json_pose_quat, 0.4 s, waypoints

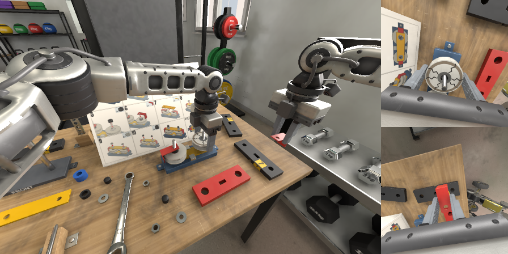R 439 -266 122, 0 0 -100, -91 -42 0, 25. L 490 -47 61, 0 0 -100, -91 -42 0, 75. Base. Head 0 36. Camera 128 -1 378, 81 0 -58, -1 -100 0
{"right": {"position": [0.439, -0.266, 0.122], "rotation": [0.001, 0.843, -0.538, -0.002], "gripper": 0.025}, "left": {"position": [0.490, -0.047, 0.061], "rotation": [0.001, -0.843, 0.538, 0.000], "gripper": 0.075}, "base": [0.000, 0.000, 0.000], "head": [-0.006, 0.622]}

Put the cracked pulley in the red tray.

{"right": {"position": [0.438, -0.266, 0.123], "gripper": 0.001}, "left": {"position": [0.490, -0.046, 0.119], "rotation": [0.002, -0.844, 0.537, 0.000], "gripper": 0.065}, "head": [-0.004, 0.621]}
